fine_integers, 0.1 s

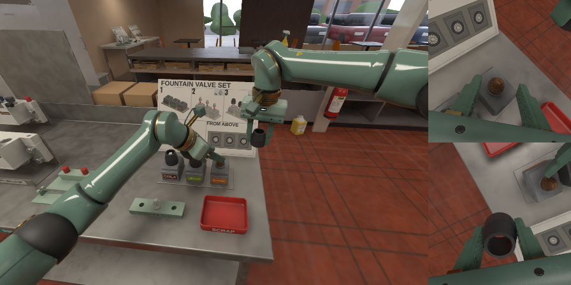R 560 -196 185, 0 -1 -100, 45 89 -1, 42. L 580 -71 122, 28 -66 -70, -91 -42 3, 50. Base. Head -7 36. Camera 154 -11 485, 80 -10 -59, -13 -99 0
56043,-19553,18471,7185,30513,-179,4227,57983,-7122,12201,21539,-13645,8804,5008,0,0,0,-1279,6352

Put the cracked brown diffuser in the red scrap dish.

56050,-19554,18477,7210,30524,-198,3245,58327,-7669,11089,21540,-13643,8801,4508,6,10,1,-1275,6352
